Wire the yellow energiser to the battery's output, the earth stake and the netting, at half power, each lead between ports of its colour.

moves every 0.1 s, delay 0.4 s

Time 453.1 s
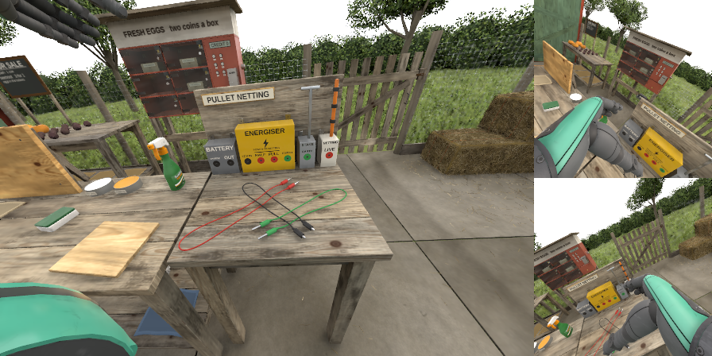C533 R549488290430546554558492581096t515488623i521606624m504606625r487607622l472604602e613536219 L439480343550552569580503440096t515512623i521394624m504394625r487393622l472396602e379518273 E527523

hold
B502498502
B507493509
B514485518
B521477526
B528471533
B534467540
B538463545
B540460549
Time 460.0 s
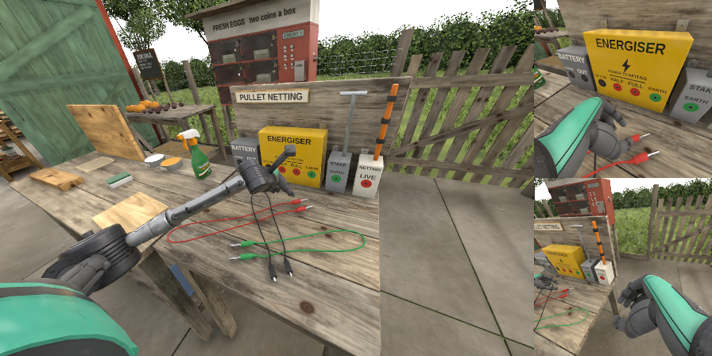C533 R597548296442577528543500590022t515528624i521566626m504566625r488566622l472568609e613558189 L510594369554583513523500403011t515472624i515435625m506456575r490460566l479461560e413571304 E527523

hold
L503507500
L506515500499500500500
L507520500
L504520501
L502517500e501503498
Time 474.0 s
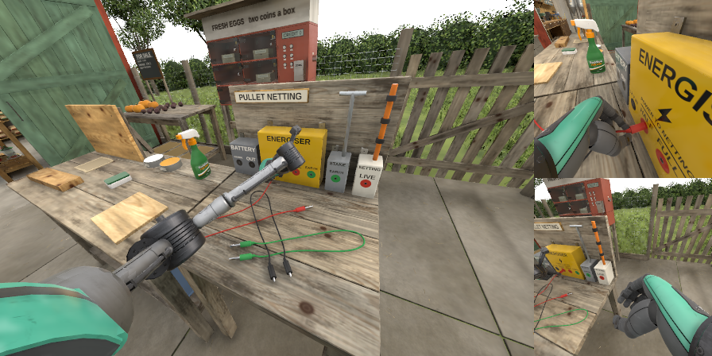C533 R597548296442577528543500590022t515528624i521566626m504566625r488566622l472568609e613557189 L501594395526583549589500454004t515468624i516441625m507457570r490460563l478460556e442572312 E527523

L495479475500505500500l501501502
L498479471500509500500i500501500
L503482469500514501500
L508487467500518501500e478498495
L513493467500520500500
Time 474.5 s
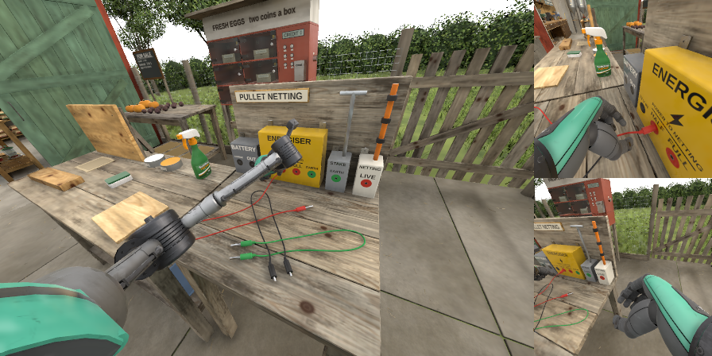C533 R597547296442577528543500590022t515528624i521566626m504566625r488566622l472568609e613557189 L497585387527583549588500452012t515472624i515434625m506456574r490460566l478460558e435572312 E527523

L516499468499520500500
L517507470499519500500
L516515474500519500500
L514525482500519500500
L511531491500520500500e477501488
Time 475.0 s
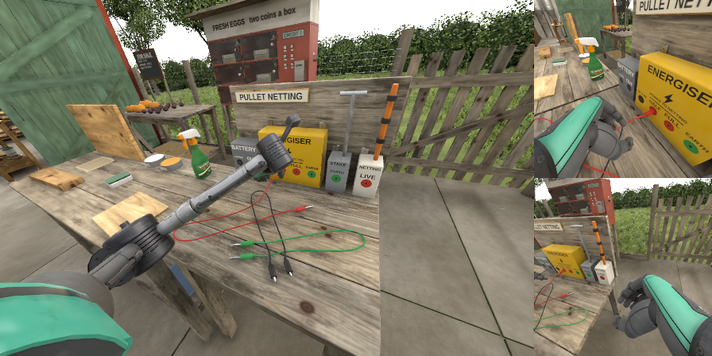C533 R597547296442577528543500590022t515528624i521566626m504566625r488566622l473568609e613558189 L501578369540583540570500429011t515472624i515434625m506456574r490460566l479461560e425572309 E527523

L508531498500520500500
L506526501500518499500
L505520502500514499500
L504514502500510500500
L502507502500505500500
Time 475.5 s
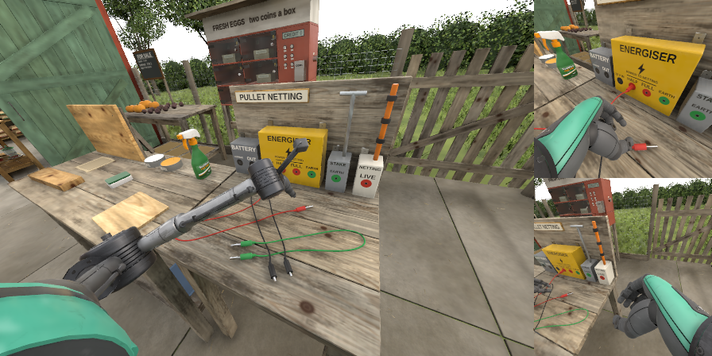C533 R597547296442577528543500590022t515528624i521566626m504566625r488566622l472568609e613558189 L509589359551583523541500409011t515472624i515434625m506456574r490460566l479461560e414574304 E527523

hold
hold
L505504502
L510509504
L509515504
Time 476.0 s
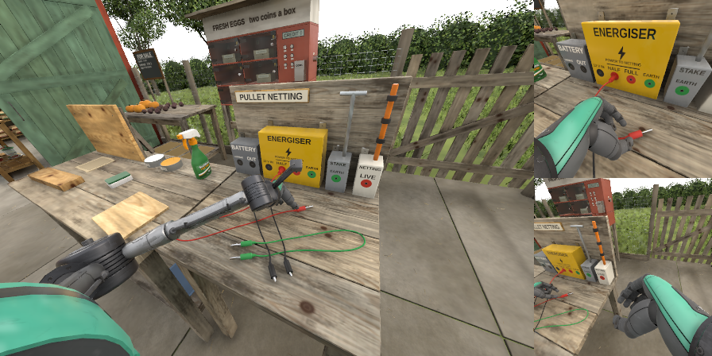C533 R597547296442577528543500590022t515528624i521566626m504566625r488566622l472568609e613558189 L511598359555583513522500403011t515472624i515434625m506456574r490460566l479461560e411574301 E527523

L505518502500500500500
L502517500
L500511500
L500505500
hold
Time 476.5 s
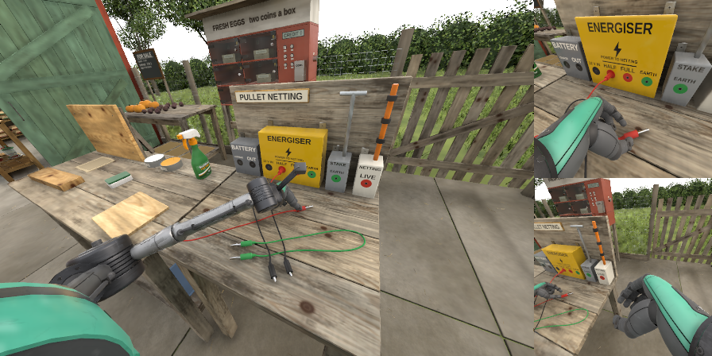C533 R597548296442577528543500590022t515528624i521566626m504566625r488566622l472568609e613558189 L514602360554583512523500403011t515472624i515434625m506456574r490460566l479461560e414577301 E527523

hold
Lt499499500i500502500
Lt499496500i500505500
hold
Lt499496500i500505500
Lt499496500i500505500
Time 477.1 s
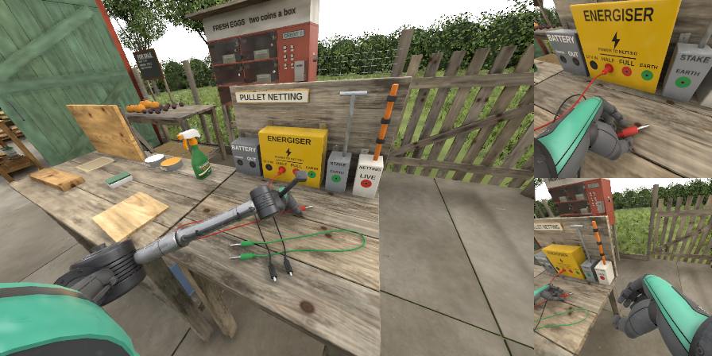C533 R597547296442577528543500590022t515528624i521566626m504566625r488566622l473568609e614558189 L515606360555583513522500403011t516472624i515434625m506456574r490460566l479461560e414578301 E527523

Lt499496500i500506500
Lt499496500i501506500
Li501505498
Lt500490497i502511496m500500498r500500498l500499498
Lt501484494i503516493m501500497r500500497l501500497
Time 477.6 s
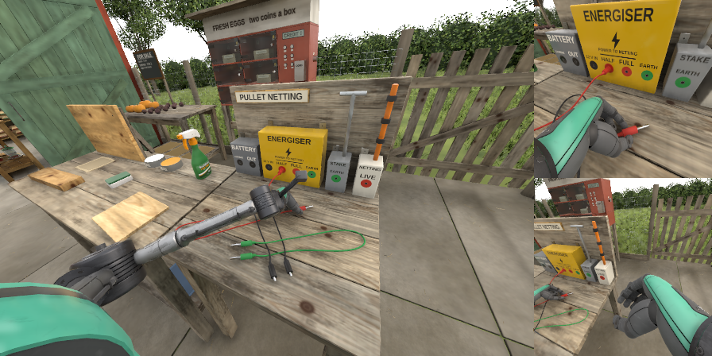C533 R597547296442577528543500590022t515528624i521566626m504566625r488566622l472568609e613558189 L515606361555583513523500403004t516468625i516440626m506456574r490460566l479461560e414578301 E527523

Lt501483493i503517493l501500497
Lt501482493i503518493m500500497r500500497l501500497
Lt501482494i502517494m500500497r500500497
Lm500500497l500500498
Li501517493m500500497r500500497l500500498
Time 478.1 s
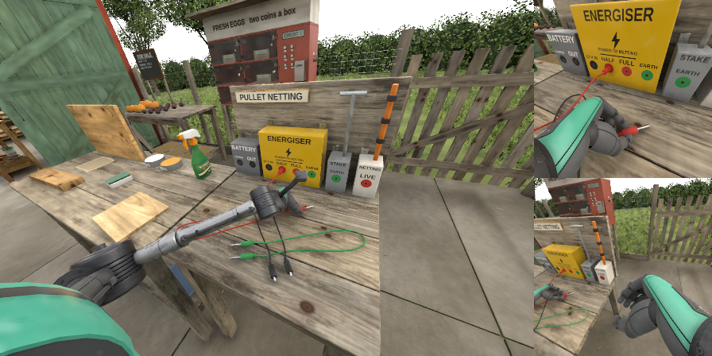C533 R597547296442577528543500590022t515528624i521566626m504566625r488566622l472568609e613558189 L515606360555583512522500403002t516467624i517443625m506456572r490460564l479461557e414578301 E527523

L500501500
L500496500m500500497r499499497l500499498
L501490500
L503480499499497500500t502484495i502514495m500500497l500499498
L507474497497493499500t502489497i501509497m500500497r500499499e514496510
